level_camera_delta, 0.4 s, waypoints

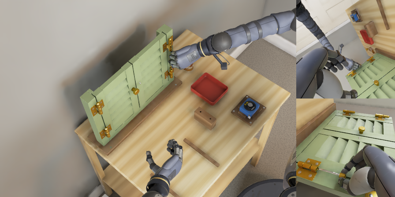R 7 1273 990, -60 58 55, -68 0 -74, 1, tips 15 35 124, 16 57 125, 7 45 63, -10 42 56, -22 42 51. L -45 1171 544, -39 29 88, -92 -22 -34, 55, tips 15 -11 124, 21 -82 125, 4 -82 125, -13 -83 121, -28 -84 109. Base. Camera 1481, -6 84 54, 100 7 0

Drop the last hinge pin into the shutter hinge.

R495501503500500500499t502513496i502487495m500500500r500500500l500500500 L500500500500500500501t500501500i500500500m501500500r500500500l500500500 B500500500
